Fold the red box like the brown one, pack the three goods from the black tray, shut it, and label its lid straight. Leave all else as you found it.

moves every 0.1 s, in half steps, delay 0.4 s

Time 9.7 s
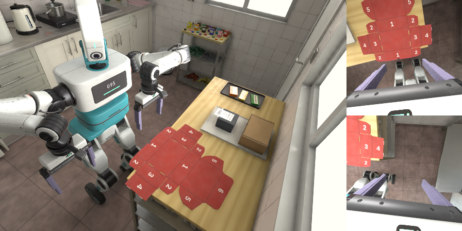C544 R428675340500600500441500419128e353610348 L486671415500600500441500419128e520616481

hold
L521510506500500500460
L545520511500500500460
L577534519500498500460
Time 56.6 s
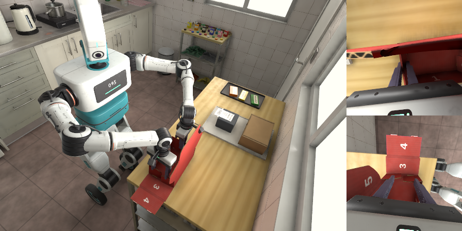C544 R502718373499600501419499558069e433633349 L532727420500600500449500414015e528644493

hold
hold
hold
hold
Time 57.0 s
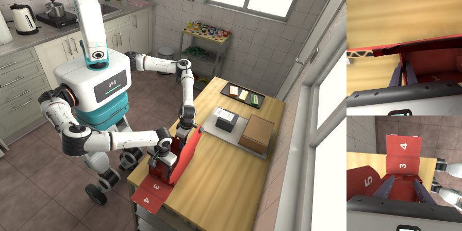C544 R502718373499600501419499558069e433633349 L532727420500600500449500414015e528644493

hold
hold
hold
hold
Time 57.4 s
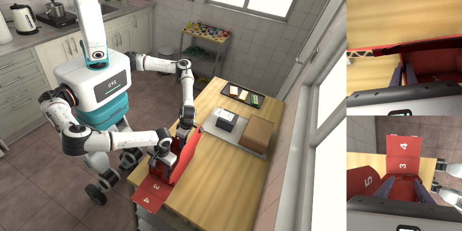C544 R502718373499600501419499558070e433633349 L532727420500600500449500414014e528644493

hold
hold
R499518496e501496502 L504504499500500500490
R502500496 L506504501
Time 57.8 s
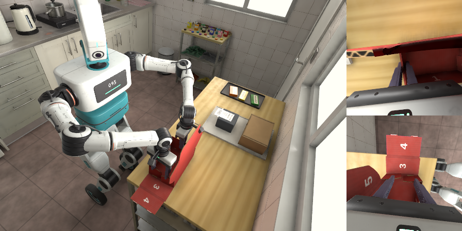C544 R502718373499600501419499558070e433633349 L532727420500600500449500414014e528644493

R508476497493496497500
R512454507492486496500 L501504502
R512456526487470492500
R513474542482456490460
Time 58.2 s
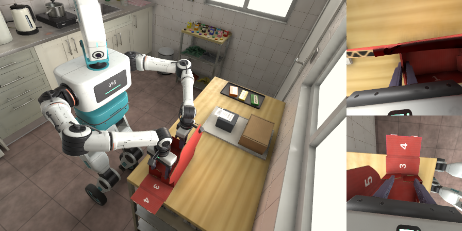C544 R502718373499600501419498558069e434632350 L532727420500600500449500414013e528644493

R513486552479448490460
R511492553476444489460 L499504498500500500497
R511494553475444488460
R512494554477444487468
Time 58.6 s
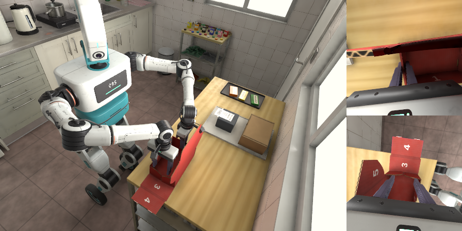C544 R504711375503600495412505548068e434627351 L533727420500600500449500414012e528644494

R512494554478444488500
R512494554476444489500e514476529
R514496553476444489500e514478529
R515498552478444488500e513484527 L498504501
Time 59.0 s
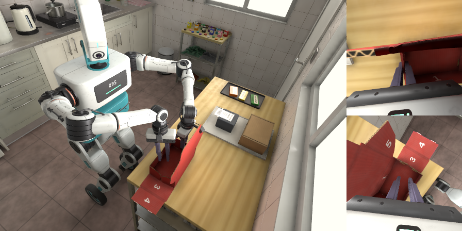C544 R506708387516597481402518506028e437622357 L533727420501600500450500414009e528644494

R521502551478442488500
R526508550476442489500
R528510549476444489500
R528512546478444488500
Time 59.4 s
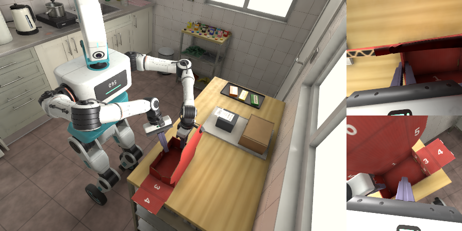C544 R509707399535590475411523460000e440617363 L533727420501600500450500414009e528644494

R528510546478444488500
R528512546478444488500
R528510546478444488500
R525510541479450490500
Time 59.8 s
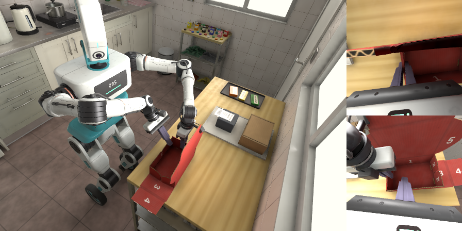C544 R514708411553582479440519422000e444616369 L533727420500600500450500414008e528644494

R517506529486464493500e507502510
R511504517492478496500e503498508
R506502508496490498500
hold
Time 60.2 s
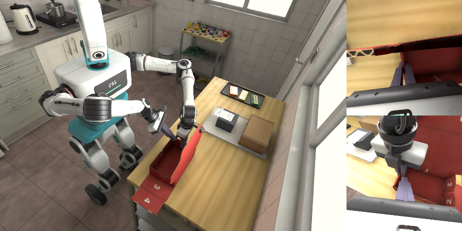C544 R520710421567574492480507402000e447617372 L533727420501600500450500414008e528644494

hold
hold
hold
hold
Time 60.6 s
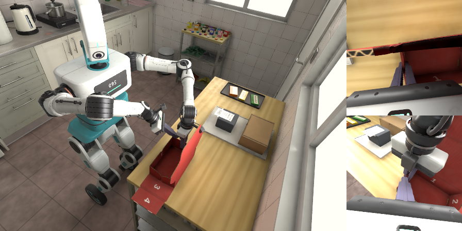C544 R523711426571571499500499400000e448617373 L533727420501600500450500414008e528644494

R500500500
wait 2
R502506499 L502504499
R503512501 L504504499
R504520499
R504524499 L503504501498498501500
R503524501 L502506499
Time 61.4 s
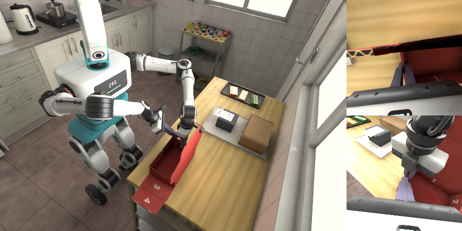C544 R523711426571571499500500400000e448617373 L533727420501600500450500414008e528644494

R500526500 L501508497
R500532500 L501512497
R500538500 L501516497
R497542502 L501520497
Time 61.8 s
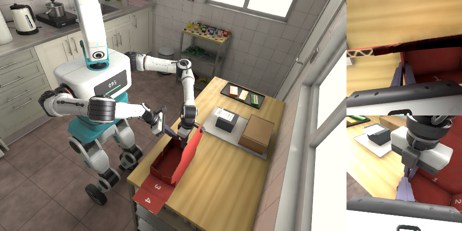C544 R524714426571570500500500400000e449620374 L534727421500600500450500413008e528644494

R495544503 L501522497
R495544503 L501526497
L501528497
hold
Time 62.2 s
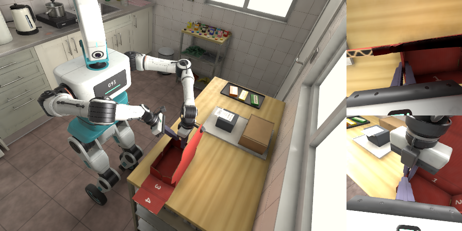C544 R525715425573568499499499400000e450622373 L534727421500600500450500413008e528645494

R493544504502498511500
hold
hold
R495546503 L501530497
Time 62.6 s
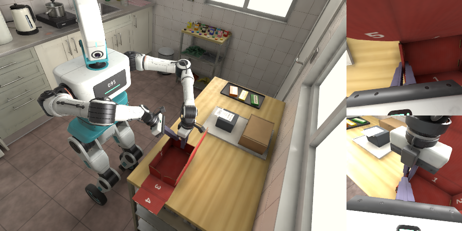C544 R525715425574567498499499400000e450623373 L534727421501600500450500413009e528645494

R495548503 L501532497
R493554504 L501534497
R493558504 L501536497
R493560504 L501538497
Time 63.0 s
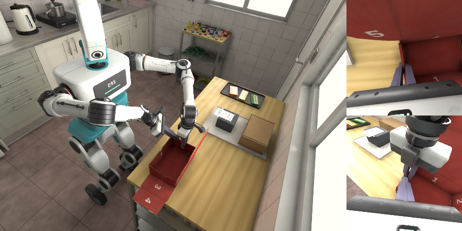C544 R525715425574567499499499400000e450623373 L534727421501600500450500413009e528645494

R493560507 L501536497501500502504
hold
hold
hold
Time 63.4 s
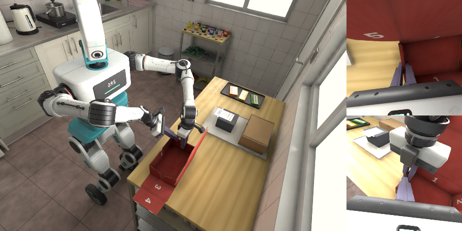C544 R525715425575566499499499400000e450624372 L534727421500600500450500413010e528645494

hold
hold
R492546506
R492532506
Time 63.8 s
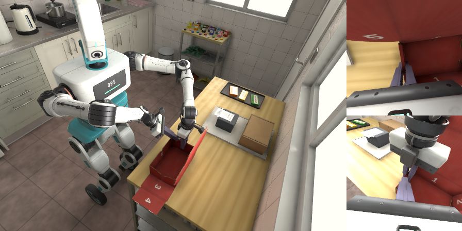C544 R525716425575566498498499400000e450625372 L534728421501600500450500413009e528646493

R492508496503498515500
R490486481503502515500
R478474445508506519500e456446469
R469470413513508520500e433438449 L499532503
R459480391515512523500e418452434 L501526502
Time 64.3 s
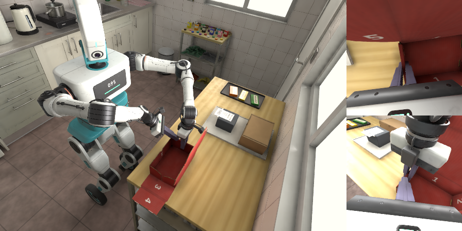C544 R524715425574567499499500400000e450624372 L534728421501600500450500413009e528646493

R456488383518514527500e410492415 L502520503
R458496382520514527500e408524408 L504514502
R457504377519514526500e410544415 L505508504
R456506378518512527500 L505504504
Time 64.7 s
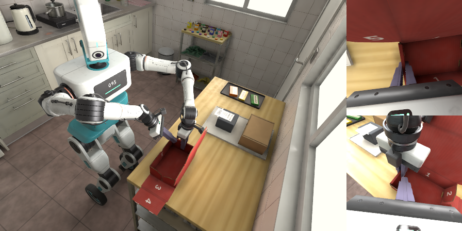C544 R519710414565576501495505400000e440613365 L534728420501600500450500413009e528645493

R454508379518512527500
R454512384518512527500
R450520384518512527500
R446528389518514527500
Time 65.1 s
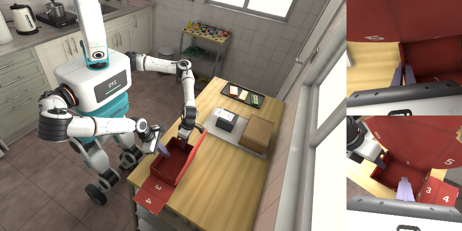C544 R510708388550586506482518403000e420617346 L534728420500600499450500414009e528645494

R444540393517514525500e478552481 L498502501
R445548402517512522500e488550486
R449554412516510521500
R464564438510508512500
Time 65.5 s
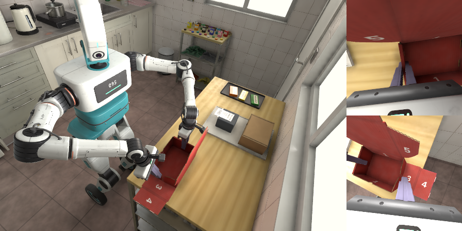C544 R499710361533593515469526409000e406626337 L535728421500600499450500414009e528645494

R480574466506504506500
R494572487503502501500 L500504500500500500500
R505560504502500499500
R510532515503500498500
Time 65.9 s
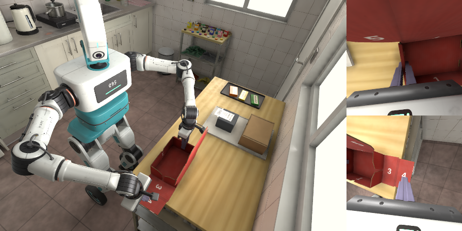C544 R487720339518595526455531416000e403637334 L535728421500600500450500413009e528645494

R514506522507500496500
R517486525512500492500
R519472528518500488500
R520468534522500486500e481532496 Le499502496
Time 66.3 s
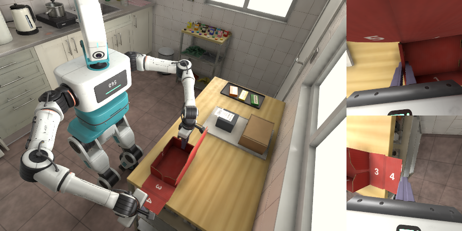C544 R485735335517594530453534419000e406645334 L535728421500600500450500413009e528645494

R522470541523500487500e479552497
R522480541523500487500e484558501
R519486533519500490500e491550504
R516504528508500494500e501532504
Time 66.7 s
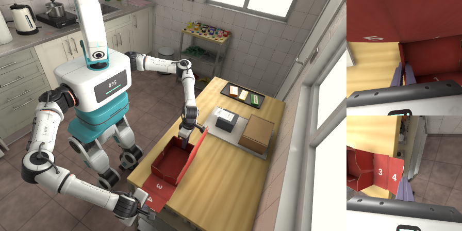C544 R488732340523589539456545423000e403649333 L536728422501600500450501413009e528645495

R514526524497500502500
R510530515490500507500
R507528510486500507500
R504518509490500507500
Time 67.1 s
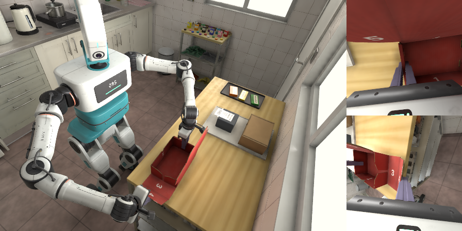C544 R492727347529581551460559430000e401658333 L535728421501600500450501413009e528645494

R502514511494500506500
R503512512 L496502493
R501514509 L494502492
hold
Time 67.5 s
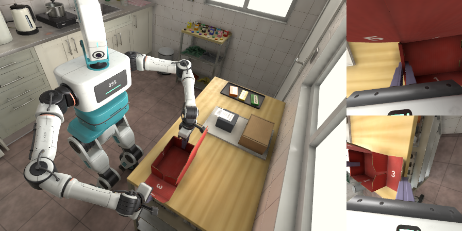C544 R494731349527585546458553427000e403659334 L535728422501600500450501413009e528645494

hold
R503500512
R505486516501498502500
R510470522504498499500
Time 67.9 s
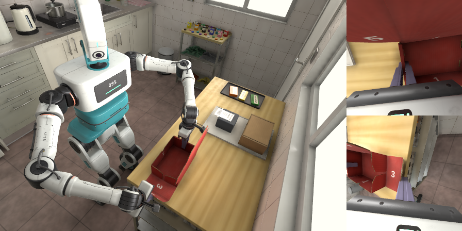C544 R494731350526586544457551426000e404658334 L535728422501600500450501413009e528645495

R515460531509498496500
R521458539513498494500
R525460548514498493521
R530468557516498492500
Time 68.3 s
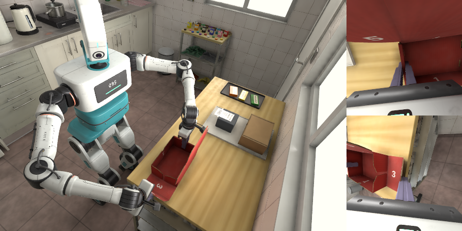C544 R494729350526586543457550425000e404658334 L535728422501600500450501413009e528645495

R532478560518498491540
R529496558514498493540
R521516546508498497540
R515514531502500499519
